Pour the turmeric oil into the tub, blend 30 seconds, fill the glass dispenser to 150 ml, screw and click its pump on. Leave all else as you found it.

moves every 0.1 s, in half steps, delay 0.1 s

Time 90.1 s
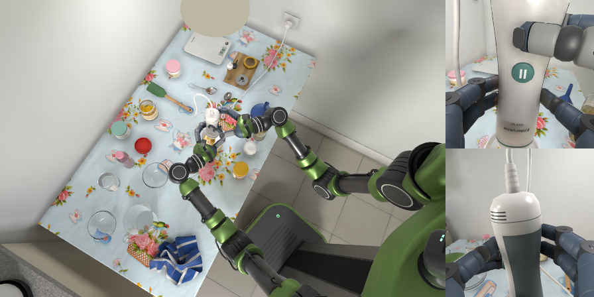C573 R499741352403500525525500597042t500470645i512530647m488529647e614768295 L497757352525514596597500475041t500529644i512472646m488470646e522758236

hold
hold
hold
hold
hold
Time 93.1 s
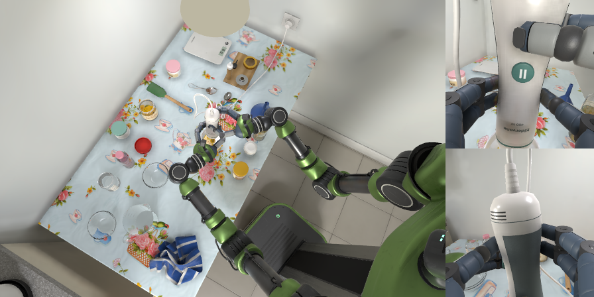C573 R499741352403500525525500597042t500470645i512530647m488529647e614768295 L497757352525514596597500475041t500529644i512472646m488470646e522758236

hold
hold
hold
hold
hold
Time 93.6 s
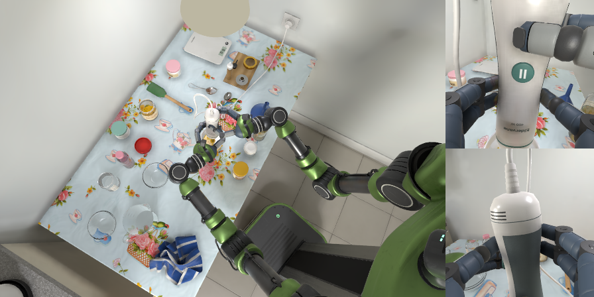C573 R499741352403500525525500597042t500470645i512530647m488529647e614768295 L497757352525514596597500475041t500529644i512472646m488470646e522758236

hold
hold
hold
hold
hold
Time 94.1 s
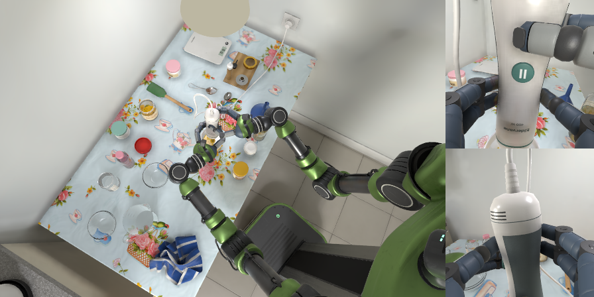C573 R499741352403500525525500597042t500470645i512530647m488529647e614768295 L497757352525514596597500475041t500529644i512472646m488470646e522758236

hold
hold
hold
hold
hold
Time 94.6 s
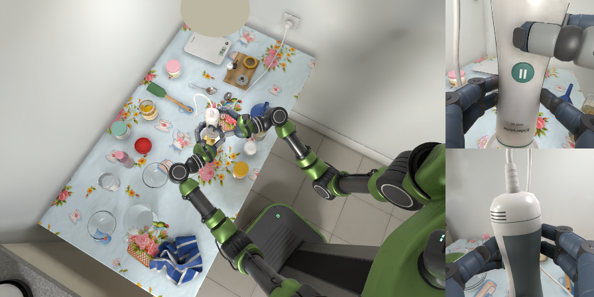C573 R499741352403500525525500597042t500470645i512530647m488529647e614768295 L497757352525514596597500475041t500529644i512472646m488470646e522758236

Lt500465485
hold
hold
hold
hold
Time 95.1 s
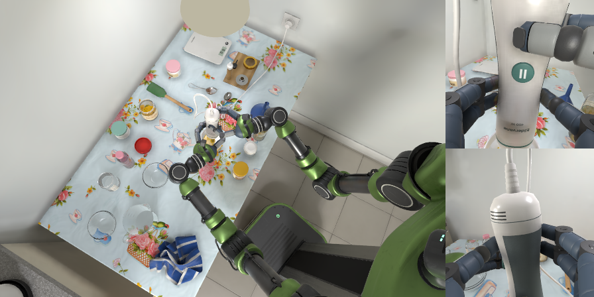C573 R499741352403500525525500597042t500470645i512530647m488529647e614768295 L497757352525514596597500475041t500529644i512472646m488470646e522758236

hold
hold
hold
hold
hold
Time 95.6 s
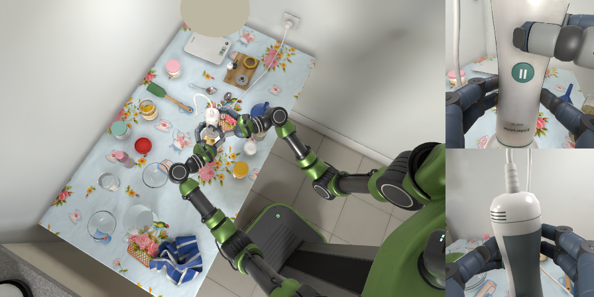C573 R499741352403500525525500597042t500470645i512530647m488529647e614768295 L497757352525514596597500475041t500529644i512472646m488470646e522758236

hold
hold
hold
hold
hold
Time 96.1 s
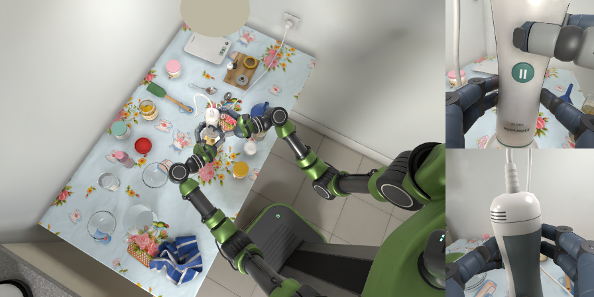C573 R499741352403500525525500597042t500470645i512530647m488529647e614768295 L497757352525514596597500475041t500529644i512472646m488470646e522758236

hold
hold
hold
hold
hold
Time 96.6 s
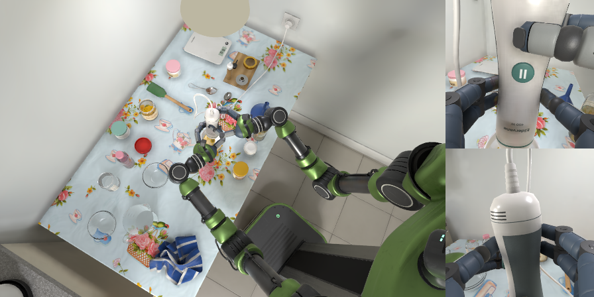C573 R499741352403500525525500597042t500470645i512530647m488529647e614768295 L497757352525514596597500475041t500529644i512472646m488470646e522758236

hold
hold
hold
hold
hold
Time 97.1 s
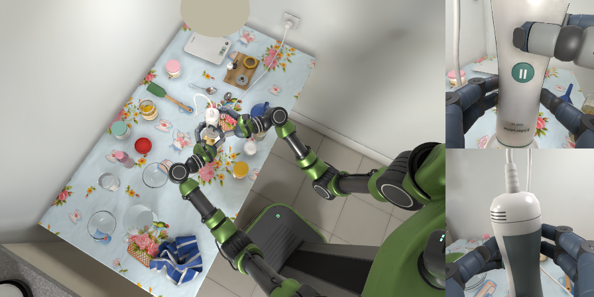C573 R499741352403500525525500597042t500470645i512530647m488529647e614768295 L497757352525514596597500475041t500529644i512472646m488470646e522758236

hold
hold
hold
hold
hold
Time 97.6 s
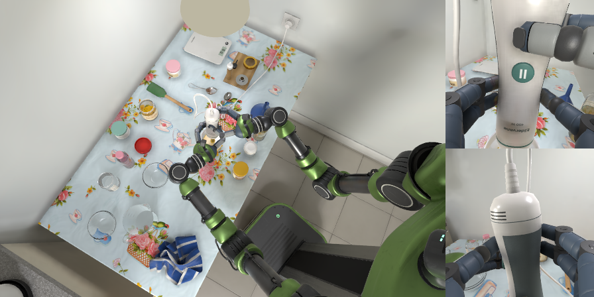C573 R499741352403500525525500597042t500470645i512530647m488529647e614768295 L497757352525514596597500475041t500529644i512472646m488470646e522758236

hold
hold
hold
hold
hold
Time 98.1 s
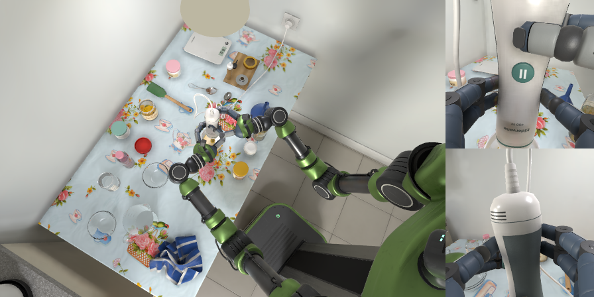C573 R499741352403500525525500597042t500470645i512530647m488529647e614768295 L497757352525514596597500475041t500529644i512472646m488470646e522758236

hold
hold
hold
hold
hold
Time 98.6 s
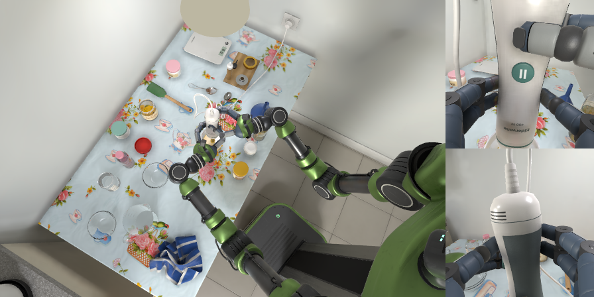C573 R499741352403500525525500597042t500470645i512530647m488529647e614768295 L497757352525514596597500475041t500529644i512472646m488470646e522758236

hold
hold
hold
hold
hold
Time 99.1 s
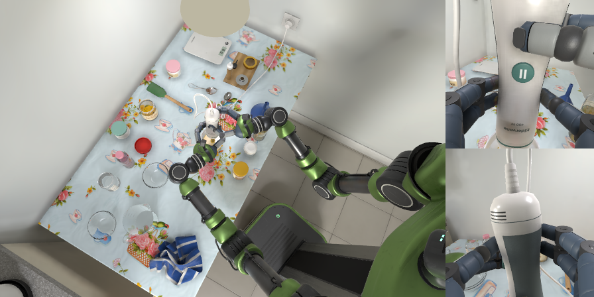C573 R499741352403500525525500597042t500470645i512530647m488529647e614768295 L497757352525514596597500475041t500529644i512472646m488470646e522758236

hold
hold
hold
hold
hold
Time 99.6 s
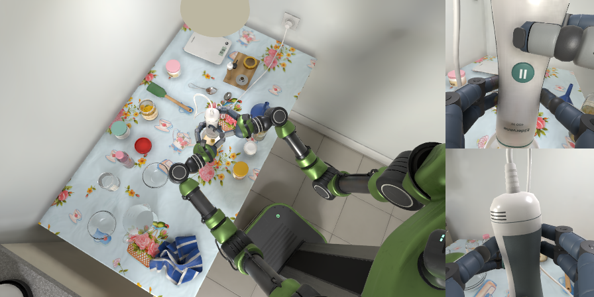C573 R499741352403500525525500597042t500470645i512530647m488529647e614768295 L497757352525514596597500475041t500529644i512472646m488470646e522758236

hold
hold
hold
hold
hold
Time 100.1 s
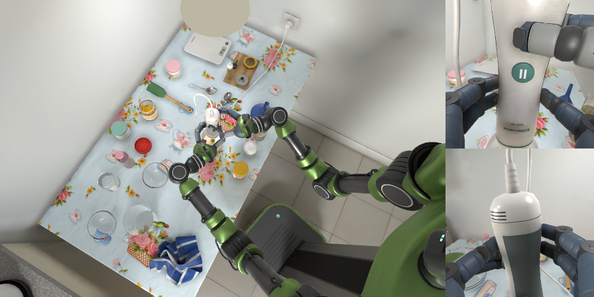C573 R499741352403500525525500597042t500470645i512530647m488529647e614768295 L497757352525514596597500475041t500529644i512472646m488470646e522758236

hold
hold
hold
hold
hold
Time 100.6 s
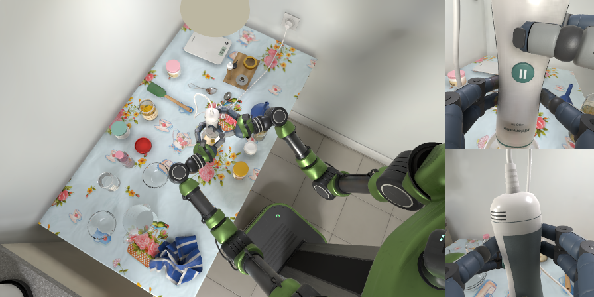C573 R499741352403500525525500597042t500470645i512530647m488529647e614768295 L497757352525514596597500475041t500529644i512472646m488470646e522758236

hold
hold
hold
hold
hold
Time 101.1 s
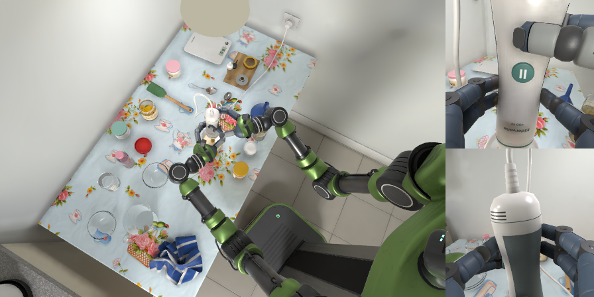C573 R499741352403500525525500597042t500470645i512530647m488529647e614768295 L497757352525514596597500475041t500529644i512472646m488470646e522758236

hold
hold
hold
hold
Rt500515497i500485496m500486496
